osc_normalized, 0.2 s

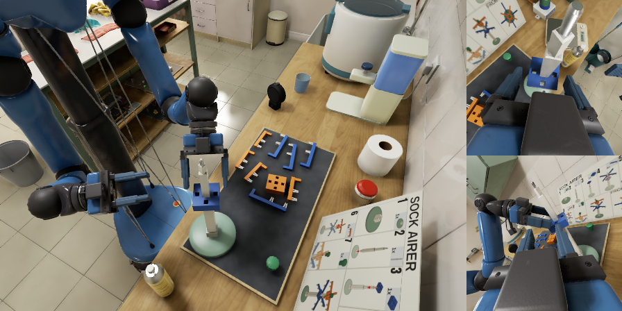R 526 -226 1316, 75 66 5, 62 -67 -41, 45. L 636 -130 1295, 40 -58 -71, -82 -57 0, 86. Base. Camera 889 -403 1832, -34 55 -76, 85 53 0

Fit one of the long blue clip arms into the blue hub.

[0.000, 0.000, 0.000, 0.000, 0.000, 0.000, 0.05, -0.051, 0.172, 0.072, -0.015, 0.035, 0.223, -0.83, 0.000, 0.000, 0.000]
